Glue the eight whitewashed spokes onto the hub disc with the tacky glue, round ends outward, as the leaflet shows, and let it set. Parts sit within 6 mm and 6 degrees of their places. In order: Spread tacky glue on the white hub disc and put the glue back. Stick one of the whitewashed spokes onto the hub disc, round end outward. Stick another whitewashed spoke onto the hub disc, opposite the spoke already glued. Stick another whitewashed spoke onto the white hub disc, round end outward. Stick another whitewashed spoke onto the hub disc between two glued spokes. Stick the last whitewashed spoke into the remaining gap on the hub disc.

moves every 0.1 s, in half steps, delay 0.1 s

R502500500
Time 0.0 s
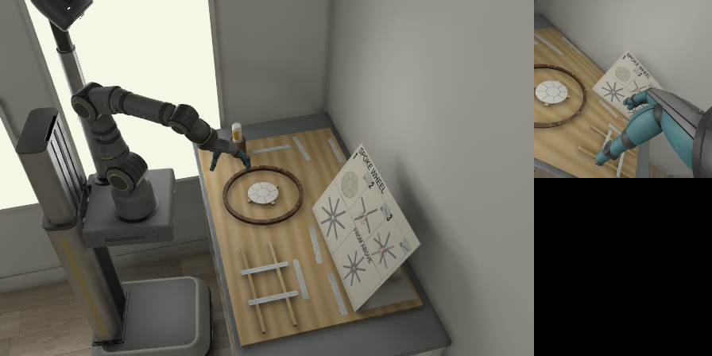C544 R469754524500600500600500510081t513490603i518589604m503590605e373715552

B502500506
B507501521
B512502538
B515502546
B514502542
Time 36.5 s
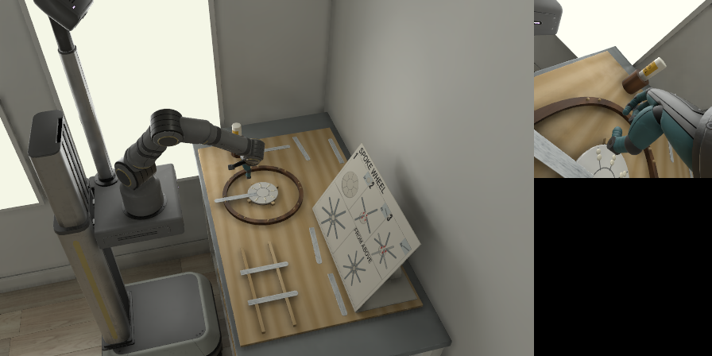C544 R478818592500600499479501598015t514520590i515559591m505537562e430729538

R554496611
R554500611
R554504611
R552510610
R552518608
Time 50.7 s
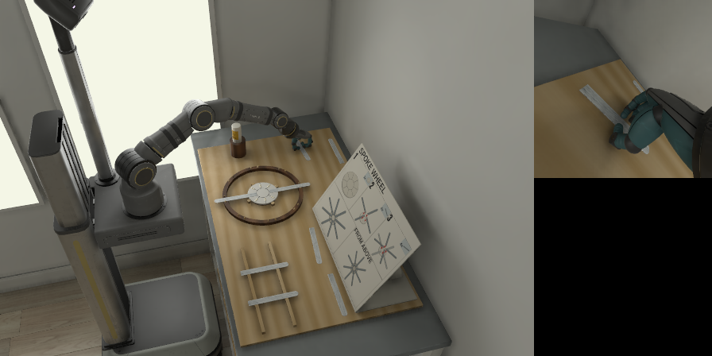C544 R528833636500600500594500533005t515526591i515550592m505536562e440757590

Rt500504497i500496497m500500498
Rt501506497i501495497m500500497
R500498498
R500486498t501507498i501494498m500500497
R500472496m500500497
R494452479502502500500
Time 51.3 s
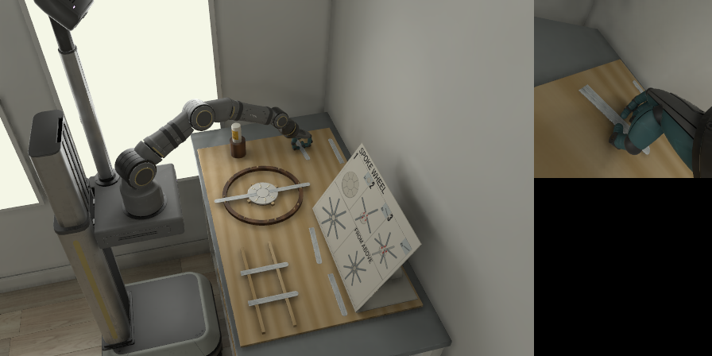C544 R528831636500600500594500533005t515526591i515550592m505536558e439756590

R485442459
R474442426500504500500t500506497m500500497
R466450401500504500500
R459460384500504500500
R457470378500504500500
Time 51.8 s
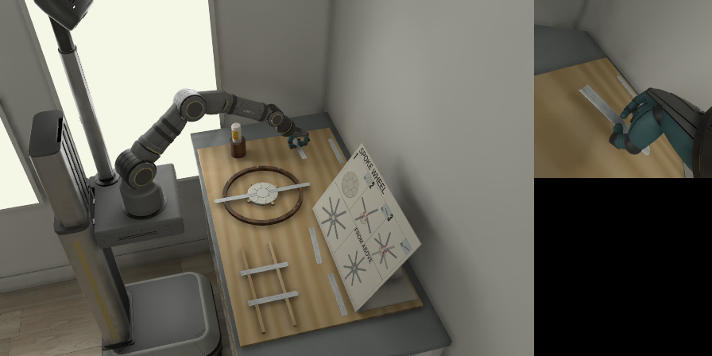C544 R522820620501600501595499531005t515526591i515550592m505536554e433738581

R456478376m500501499
R456484374498504502500
R456486374500504502500
R456490374500504502500
R458494374500504502500
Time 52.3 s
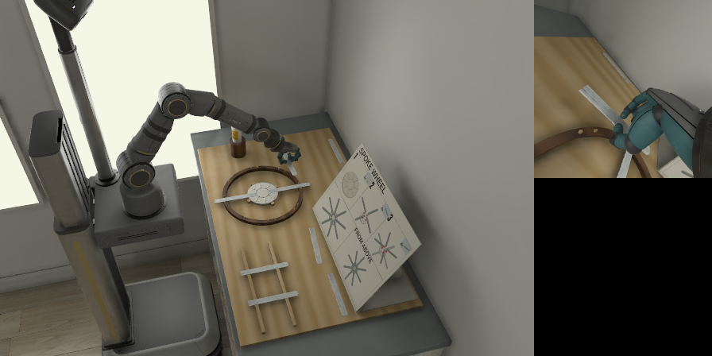C544 R513817595501600500596499529006t515526591i515550592m505537553e427727568

R458498374500504502500
R456502376500504502500
R456506374500504500500
R456512374500504500500
R460520376500506500500
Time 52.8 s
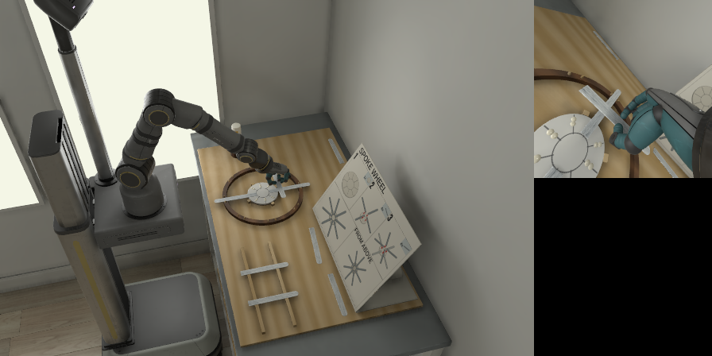C544 R502817565501600500597499526006t515526591i515550592m505537553e418720547

R464530393
R473538416500504502500
R484538449
R492534475
R498520494
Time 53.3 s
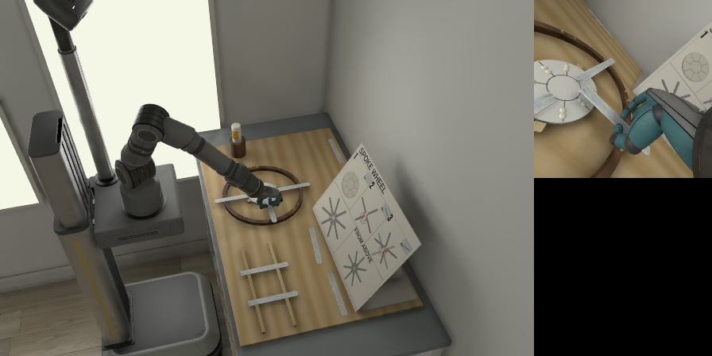C544 R497824549500600500597500523006t515526591i515550592m505537553e417722534

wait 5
R502500500
hold
hold
hold
R502512500500498500500
